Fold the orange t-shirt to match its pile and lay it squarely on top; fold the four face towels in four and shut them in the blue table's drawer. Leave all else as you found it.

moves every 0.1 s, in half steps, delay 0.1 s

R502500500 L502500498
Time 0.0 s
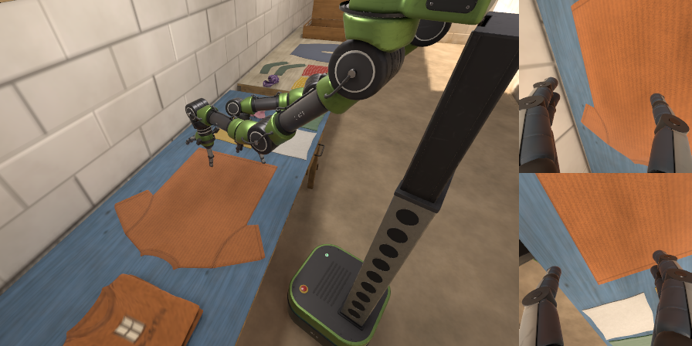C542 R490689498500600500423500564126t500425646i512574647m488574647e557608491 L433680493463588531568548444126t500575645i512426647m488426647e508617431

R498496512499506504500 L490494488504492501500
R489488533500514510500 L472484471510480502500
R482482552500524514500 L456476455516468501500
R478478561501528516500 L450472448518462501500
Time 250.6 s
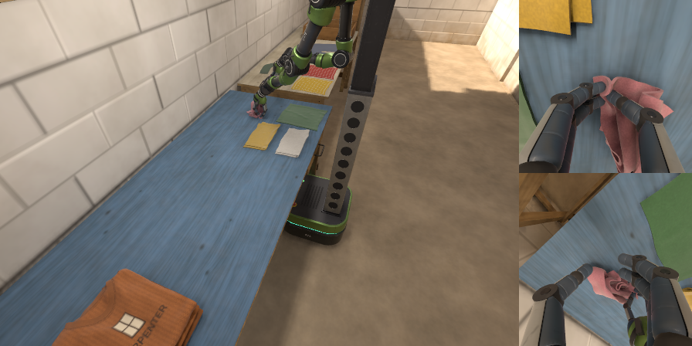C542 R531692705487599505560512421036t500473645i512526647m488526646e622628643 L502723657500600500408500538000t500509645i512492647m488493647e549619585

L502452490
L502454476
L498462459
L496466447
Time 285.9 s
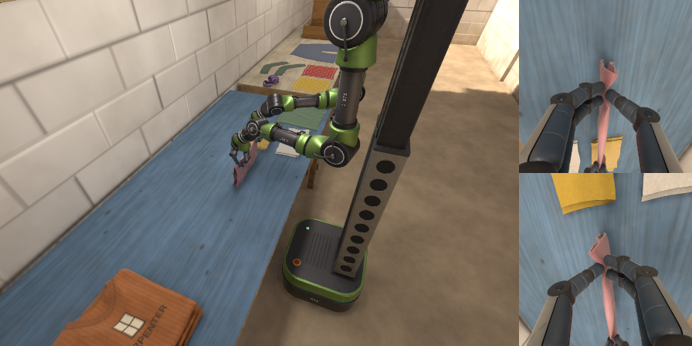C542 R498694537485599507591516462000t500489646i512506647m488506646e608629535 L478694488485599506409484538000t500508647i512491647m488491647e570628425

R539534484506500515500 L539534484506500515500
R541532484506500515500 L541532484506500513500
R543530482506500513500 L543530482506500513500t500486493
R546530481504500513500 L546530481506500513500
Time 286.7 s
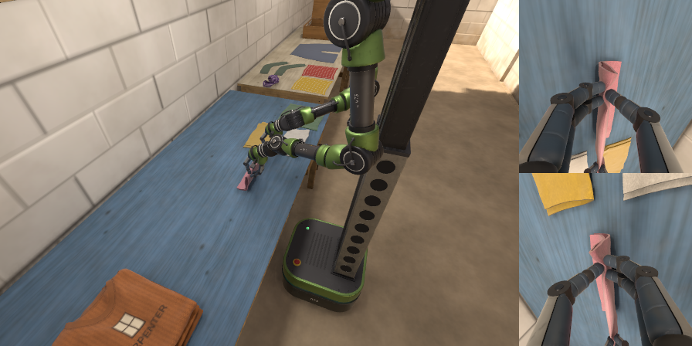C542 R512704531470594513587533464000t500489646i512506647m488506646e622627541 L492704482469594512413466536000t500508646i512492647m488491647e581625411

R545530483506500513500 L546530481506500513500
R543530482504500513500 L543530482506500513500
R539530482504500513500 L539530484506500511500
R539532484504500511500 L537530486504500511500
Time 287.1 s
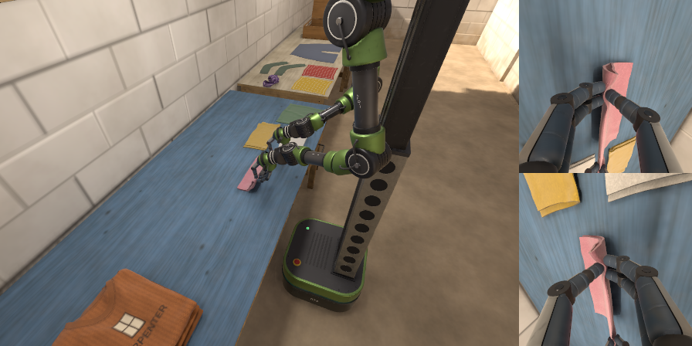C542 R520709528462591516584541465000t500489646i512506647m488506646e625626545 L499709479462591516416459535000t500508646i512492647m488491647e582623405

R537532484504500511500 L537532486504500511500
R537532486504500511500 L537530486504500511500
R537532486504500511500 L539532484504500511500
R539532486504500511500 L539530484504500511500
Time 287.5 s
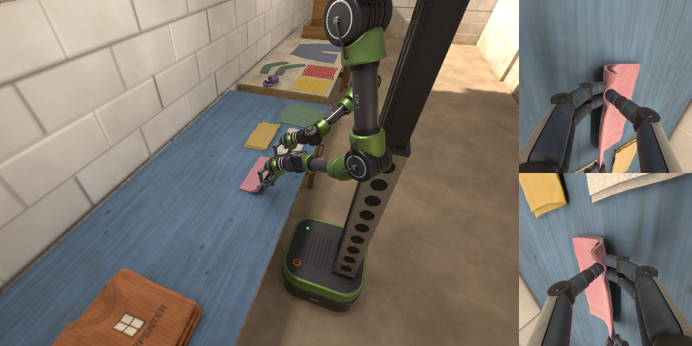C542 R526714525456588519581548466000t500489646i512506647m488506646e623626549 L506714477456588518419452534000t500508646i512492647m488491647e578622400

R539530484505500509500 L537532484504500511500
R537530486503500509500 L535530485505500509500
R535528485503498507500 L535528485503500507500
R534528487 L535526485501500504500
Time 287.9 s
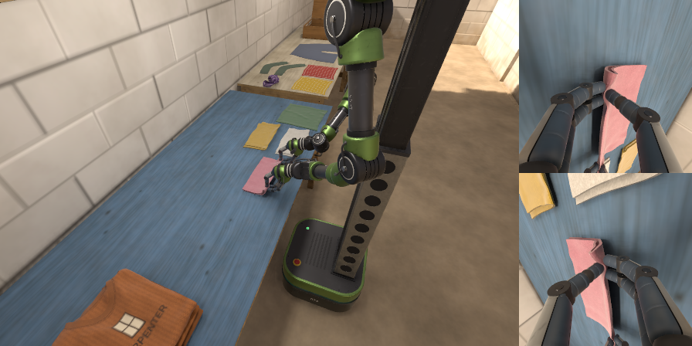C542 R532718523451584521578554468000t500489646i512506647m488506646e620626552 L512718474450584520422446532000t500508646i512492647m488491647e570622397

R532524487501500504500 L532526487501500504500
R522518491 L522520491
hold
hold
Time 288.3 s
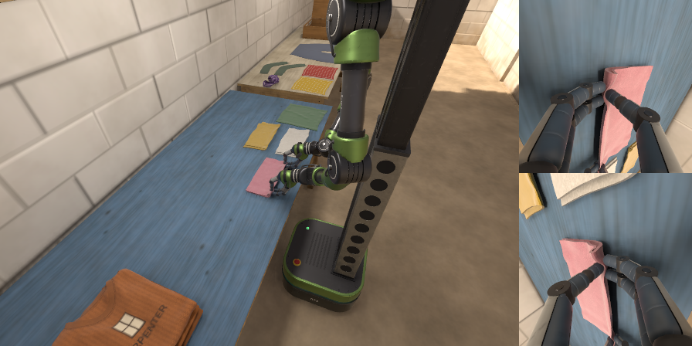C542 R537722521448583522577556468000t500489646i512506647m488506646e616626553 L517722472448583521424444532000t500508646i512492647m488491647e563622397

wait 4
R502502500
hold
hold
R502502500
hold
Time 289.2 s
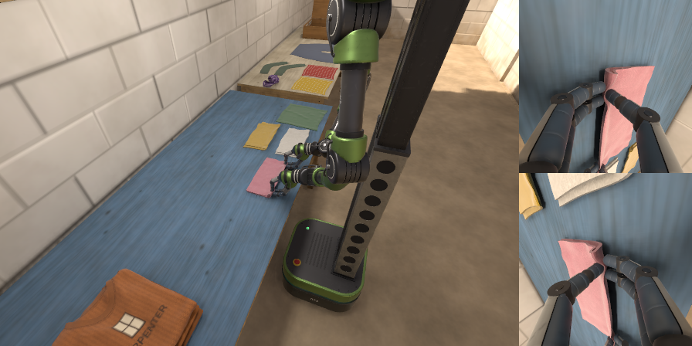C542 R537722521449583522577556468000t500489646i512506647m488506646e616626553 L517722472449583521423444532000t500508646i512492647m488491647e563622397

hold
Rt500510495i500493497m500495498 L502500498t500489495i500507497m500508497
R502500498t500500498i500504499m500505500 Lt500501498i500497499m500498499
Rt500488499i500516500m500516500 L502498498t500514499i500486500m500487499
R504498499t500484500i500520501m500519501 L502498498t500518499i500483500m500483499
Ri500517501m500516501 L504498499t500517500i500485500m500485500
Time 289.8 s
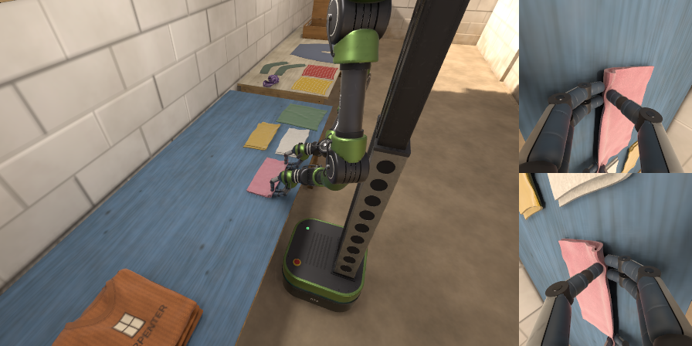C542 R538722520449583522577556468014t500483645i512514646m488514646e616626553 L517722472449583521423444532013t500515645i512485646m488485646e563622396

R504498499i500509500 Lt500508500i500492500m500492500
Rt500498500m500503500 L504500499
R502498498 L502498498
R507488497500500498500 L507488497498500498500
